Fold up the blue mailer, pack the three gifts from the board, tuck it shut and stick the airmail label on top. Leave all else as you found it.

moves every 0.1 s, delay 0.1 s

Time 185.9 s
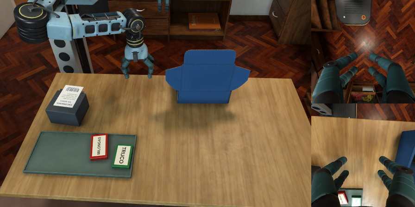C546 R476669449501600500600499499071t518456631i519544631m481544631r481456631e407599426 L506667576500600500507500600025t519521631i519479631m481479631r481521631e488587647

R462500431500496501500
R464500428499496501500e468503516
R465499428499497501500e476502513
R465499427499497501500e485502509
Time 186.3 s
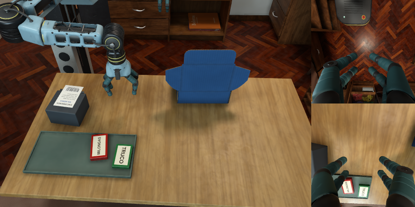C546 R463669425501600501600499504071t518456631i519544631m481544631r481456631e388603434 L507667576500600500507500600025t519521631i519479631m481479631r481521631e488587647

R465499428499496501500e492501505
R466499428498496501500e498499501
R468501432498496501500e503500498
R475511446
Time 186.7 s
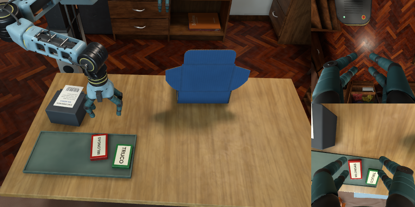C546 R450669400500600501600500508071t518456631i519544631m481544631r481456631e384604436 L507667576500600500507500600025t519521631i519479631m481479631r481521631e488587647

R483519462
R491517479
hold
hold
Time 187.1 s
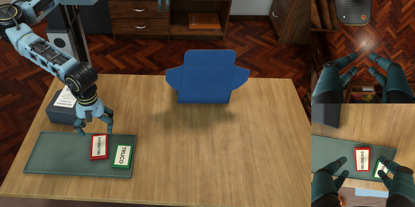C546 R445674387500600501600500510071t518456631i519544631m481544631r481456631e386604434 L507667576500600500507500600025t519521631i519479631m481479631r481521631e488587647

hold
R498499501
R499501500
R500508496
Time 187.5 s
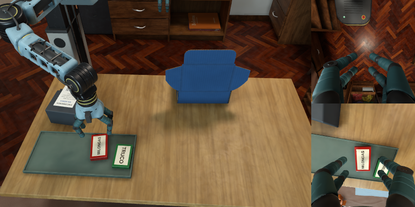C546 R445675387500600500600500510071t518456631i519544631m481544631r481456631e387604434 L507667576500600500507500600025t519521631i519479631m481479631r481521631e488587647

R501517492
R501523489
R501526489
R500525492
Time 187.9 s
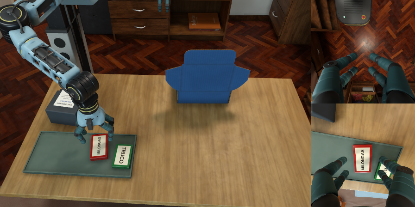C546 R445681384500600500600500510071t518456631i519544631m481544631r481456631e390604433 L507667576500600500507500600025t519521631i519479631m481479631r481521631e488587647

R499523496
R499522499e508506498
R499520500
R500514500
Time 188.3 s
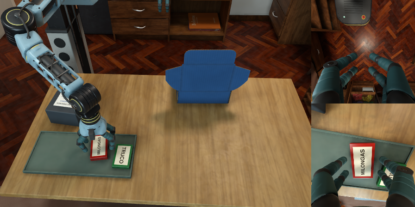C546 R445690382499600500600500510071t518456631i519544631m481544631r481456631e394605431 L507667576500600500507500600025t519521631i519479631m481479631r481521631e488587647

hold
R499501501
Rt500506500i500494500m500495500r500506500
Rt500512500i500488500m500489500r500512500
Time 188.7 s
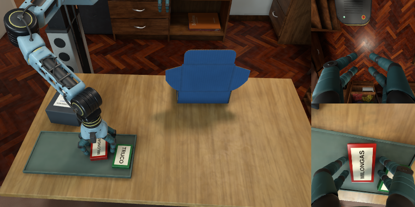C546 R445693382500600500600500510071t518456631i519544631m481544631r481457631e395606431 L507667576500600500507500600025t519521631i519479631m481479631r481521631e488587647

Rt500512500i500488500m500489500r500512500
Rt500505500i500494500m500490500r500505500
Rt500501500i500499500m500499500
Rt500504499i500493499m500494499r500506499
Rt500508499i500488498m500490498r500512498
Rt500510499i500485498m500486498r500515498
hold
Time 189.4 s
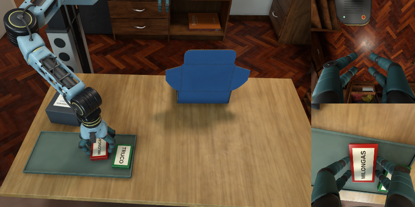C546 R445693382500600500600500510053t519466631i519535631m481535631r481465631e395606431 L507667576500600500507500600025t519521631i519479631m481479631r481521631e488587647

hold
R499483501
R500467502
R501451505
R503445510
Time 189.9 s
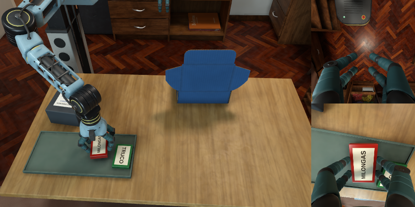C546 R445688382500600500600500510053t519466631i519536631m481535631r481466631e393605431 L507667576500600500507500600025t519521631i519479631m481479631r481521631e488587647

R509451527500501500500e484496507
R517462545500502500500e484499508
R524478561500503500500e487500507
R527490570501503500500e494499503
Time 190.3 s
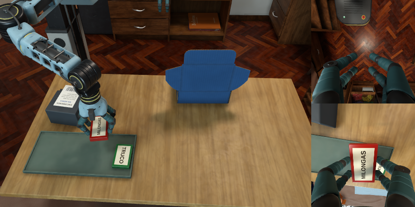C546 R449671390500600499600500509053t519466631i519536631m481535631r481466631e387603434 L507667576500600500507500600025t519521631i519479631m481479631r481521631e488587647

R529497575501504500500e500500500
R529500577501504500500e507500496
R530500577e514499492
R529500577502503500500e524497488
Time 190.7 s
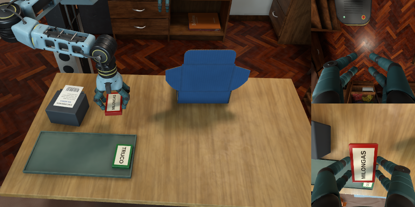C546 R459669414500600499600500504053t519466631i519536631m481535631r481466631e386603435 L507667576500600500507500600025t519521631i519479631m481479631r481521631e488587647

R530500577502503500500e532496485
R532500575502503499500e543493483
R538500569501503499500e560489482
R546500561501503499500
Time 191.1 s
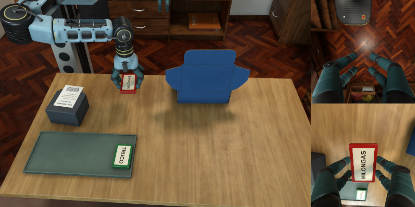C546 R471669440500600499600500500053t519466631i519536631m481535631r481466631e397602429 L507667576500600500507500600025t519521631i519479631m481479631r481521631e488587646

R556501546
R564501531501502500500
R570501515
R572500504e572484515
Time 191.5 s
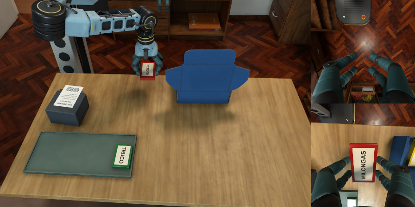C546 R490670457499600499600501497053t519466631i519536631m481535631r481466631e424595425 L507667576500600500507500600025t519521631i519479631m481479631r481521631e488587646

R572500498e565487520
R573500495e562489526
R573500494
R572500494
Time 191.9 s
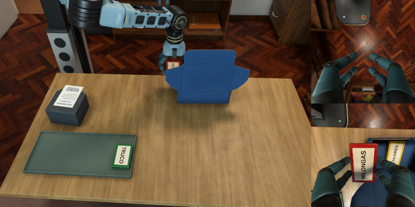C546 R515670456498600500600502496053t519466631i519536631m481535631r481466631e448591431 L507667576500600500507500600025t519521631i519479631m481479631r481521631e488587647

R564500495
R552500497
R532500498
R515499500
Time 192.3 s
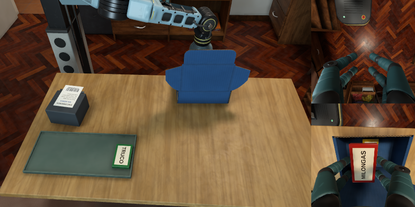C546 R539671454498600500600502496053t519466631i519536631m481535631r481466631e467592443 L507667576500600500507500600025t519521631i519479631m481479631r481521631e488587647

hold
hold
hold
R499514499500500499500
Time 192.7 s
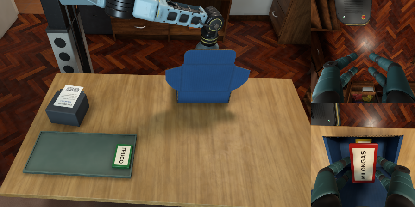C546 R543671453499600500600501497053t519466631i519536631m481535631r481466631e470593445 L506667576500600500507500600025t519521631i519479631m481479631r481521631e488587647

R499528499
R499539499
R499539500e509517512
R498534500
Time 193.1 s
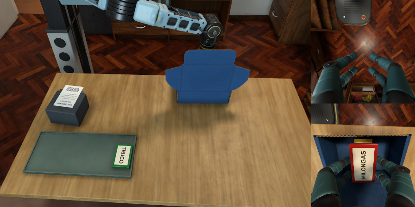C546 R543679453500600500600500496053t519466631i519536631m481535631r481466631e471597447 L507667576500600500507500600025t519521631i519479631m481479631r481521631e488587647

R498525501t500506499i500489499m500490499r500510499
R498514500t500502500i500496500m500497500r500503500
Rt500499500i500501500m500501500r500499500
Rt500497500i500503500m500503500r500497500
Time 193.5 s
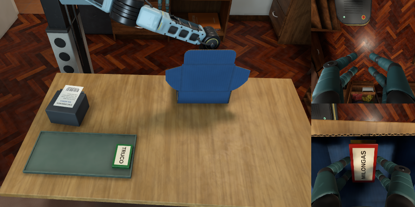C546 R543689453500600500600500497054t519466631i519536631m481536631r481466631e473602450 L507667576500600500507500600025t519521631i519479631m481479631r481521631e488587647

Rt500495500i500505500m500505500r500495500
Rt500492500i500507500m500507500r500492500
Rt500494500i500504500m500504500r500494500
R499499501t500497500r500497500
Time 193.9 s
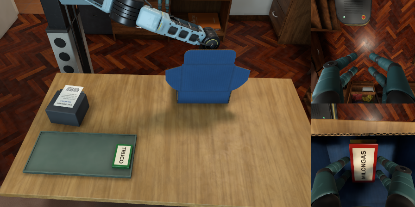C546 R543689453500600500600500497063t518461631i519540631m481540631r481461631e473602450 L507667576500600500507500600025t519521631i519479631m481479631r481521631e488587647

hold
hold
R499485502t500498500i500502500m500502500r500498500
R498470503
R493455504
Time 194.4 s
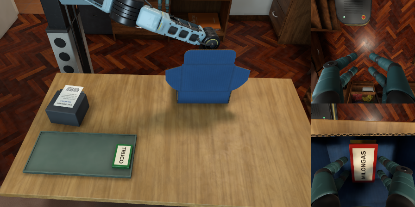C546 R543688453500600500600500497068t518458631i519542631m481542631r481458631e473602449 L507667576500600500507500600025t519521631i519479631m481479631r481521631e488587647

R485450505
R465459506
R445474507e457479465
R430488507
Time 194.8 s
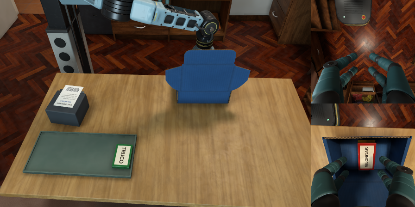C546 R538673455501600500600499497071t518456631i519544631m481544631r481457631e466593442 L507667576500600500507500600025t519521631i519479631m481479631r481521631e488587647

R424495507
R422497508
R422498507
R423499502
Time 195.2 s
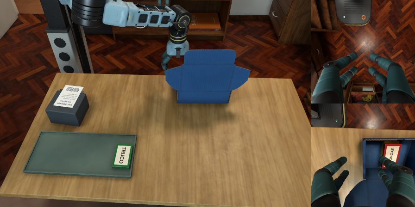C546 R513670457502600499600498497072t518456631i519544631m481544631r481456631e445591429 L507667576500600500507500600025t519521631i519479631m481479631r481521631e488587647

R425499494
R432499478
R442498460500501502500e423520504
R459499443e437518509
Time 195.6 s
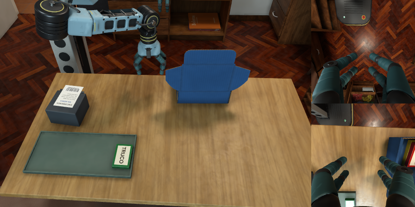C546 R487669456502600500600498497072t518456631i519544631m481544631r481456631e418597425 L507667576500600500507500600025t519521631i519479631m481479631r481521631e488587647

R473499433500502502500e455514510
R482500427e472508508
R487500425499502501500e484504505
R488499424e492503503
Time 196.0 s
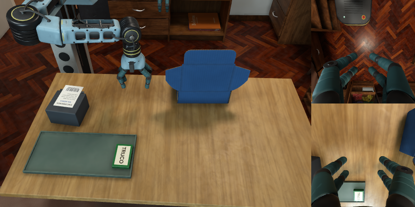C546 R475669434501600501600500495072t518456631i519544631m481544631r481456631e400602428 L506667576500600500507500600025t519521631i519479631m481479631r481521631e488587647

R488499424499502500500
R488498424
R488499424
R489499424498501500500
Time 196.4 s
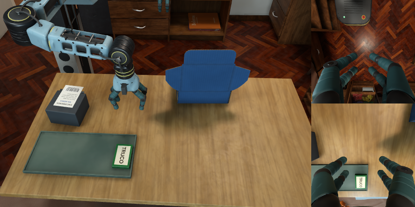C546 R471669407500600501600500493072t518456631i519544631m481544631r481456631e398603429 L507667576500600500507500600025t519521631i519479631m481479631r481521631e488587647

R489502428498502500500e526496493
R491510443
R493518461
R496516480
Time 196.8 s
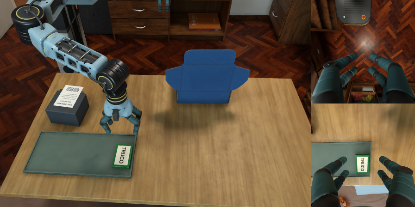C546 R467670383501600502600500491072t518456631i519544631m481544631r481456631e406601426 L507667576500600500507500600025t519521631i519479631m481479631r481521631e488587647

R498508491
hold
hold
hold
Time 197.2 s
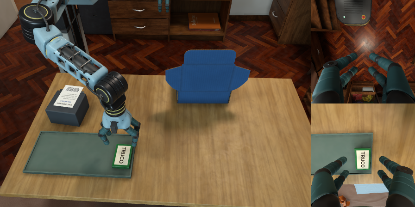C546 R467675377500600500600500491072t518456631i519544631m481544631r481456631e410600426 L507667576500600500507500600025t519521631i519479631m481479631r481521631e488587647

R499508497
R498517492
R498524489500501500500
R498525488
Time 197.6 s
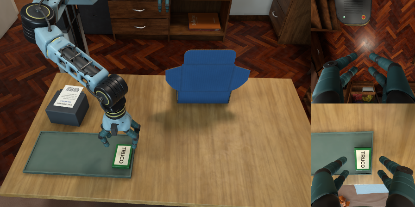C546 R466678376500600500600500491072t518456631i519544631m481544631r481456631e412599425 L507667576500600500507500600025t519521631i519479631m481479631r481521631e488587647

R498524491
R498522495
R499522499499500500500e519503501
R499520500e515507501 Le501502500
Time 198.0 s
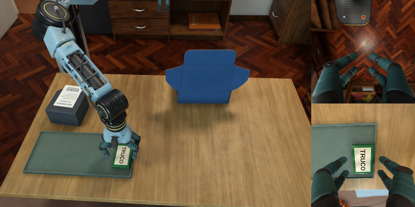C546 R466687372500600501600500490072t518456631i519544631m481544631r481456631e421598425 L507667576500600500507500600025t519521631i519479631m481479631r481521631e488587647

R499514501
R499506501
hold
Rt500506500i500495500m500495500r500505500
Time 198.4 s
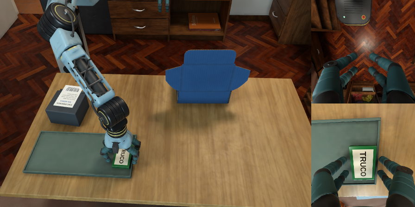C546 R466693372500600500600500490072t518456631i519544631m481544631r481456631e425599425 L507667576500600500507500600025t519521631i519479631m481479631r481521631e488587647

Rt500512500i500489500m500489500r500511500
Rt500512500i500489500m500489500r500512500
Rt500501500i500498500m500498500r500502500
Rt500502499i500496499m500496499r500504499
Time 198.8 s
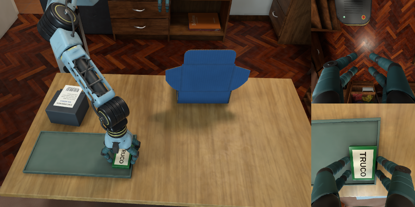C546 R466693372500600500600500490055t519465631i519537631m481537632r481464631e425599425 L507667576500600500507500600025t519521631i519479631m481479631r481521631e488587647

Rt500505499i500490499m500490499r500508499
Rt500508499i500487498m500487498r500513498
hold
Rt500507499
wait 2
R499483502
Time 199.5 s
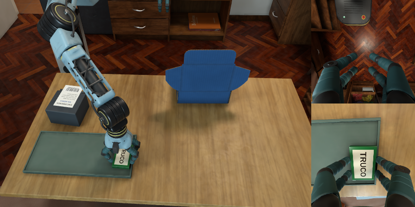C546 R466693372500600500600500490053t519466631i519535631m481535631r481465631e425599425 L507667576500600500507500600025t519521631i519479631m481479631r481521631e488587647

R499467503
R500451505
R500445511500500500500e466498500
R502450529e463498503
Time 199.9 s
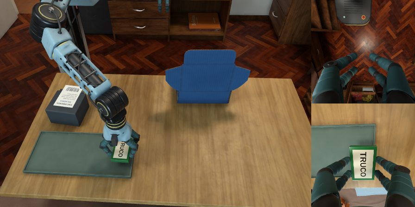C546 R466681373500600500600500490053t519466631i519535631m481535631r481465631e418599425 L507667576500600500507500600025t519521631i519479631m481479631r481521631e488587647

R504461549500499500500
R507477566
R509489576500498500500
R510497581
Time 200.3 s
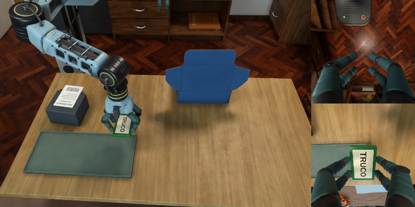C546 R469669390500600499600499491053t519466631i519535631m481535631r481465631e404599427 L507667576500600500507500600025t519521631i519479631m481479631r481521631e488587647

R509500583501498501500e487503504
R509500583502498500500
R509500583502498500500
R509500583502498500500
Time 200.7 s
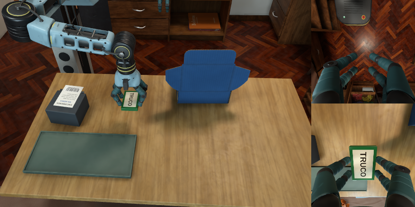C546 R473669418500600498600500494053t519466631i519535631m481535631r481465631e398599428 L507667576500600500507500600025t519521631i519479631m481479631r481521631e488587647

R511501582
R517501579502498500500
R527501573
R542501557
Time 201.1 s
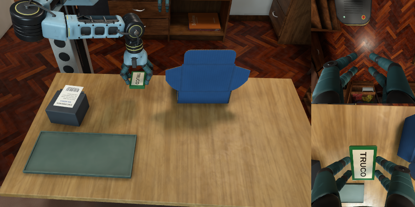C546 R479669446501600499600499496053t519466631i519535631m481535631r481465631e405598427 L507667576500600500507500600025t519521631i519479631m481479631r481521631e488587647

R556502540501499501500
R566502521
R571501508501499500500e571493513 Le500501500
R572501499e565493518
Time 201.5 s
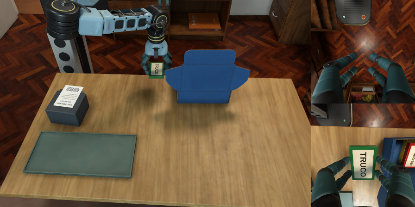C546 R499670457499600499600501497053t519466631i519535631m481535631r481465631e430596425 L507667576500600500507500600025t519521631i519479631m481479631r481521631e488587647

R573500495e562495523
R573501495e561499529
R572501495
R564501496
